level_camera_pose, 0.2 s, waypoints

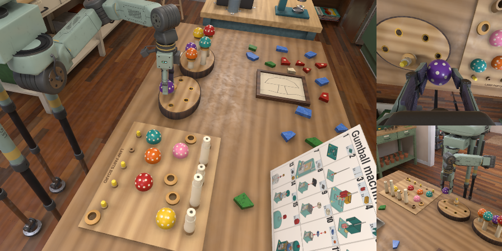R -55 552 753, 0 100 -1, -7 -1 -100, 54. Base. Camera 689, 3 71 70, 100 -5 0
R486638438500600499493499400054 B500500500

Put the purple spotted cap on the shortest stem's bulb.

R489637452500600500495500400048
